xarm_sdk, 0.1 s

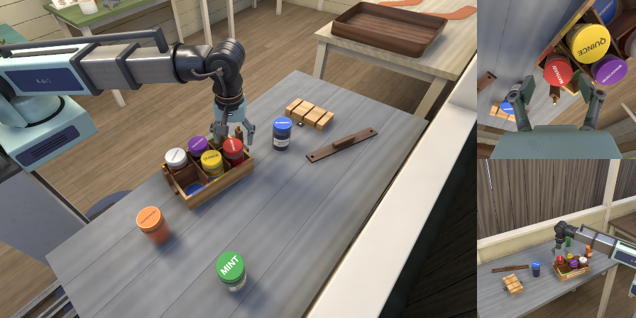R 351 -566 127, 0 0 -100, -57 82 0, 78. Base. Camera 10 -925 621, 46 46 -76, 66 -75 -6
arm.set_servo_cartesian([350.9, -566.3, 127.1, 179.9, 0.1, -145.3])
arm.set_gripper_position(687)
base.move(0.0, 0.0, 0.0)

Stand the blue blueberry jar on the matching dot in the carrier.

arm.set_servo_cartesian([402.1, -581.3, 150.1, 179.9, 0.1, -131.3])
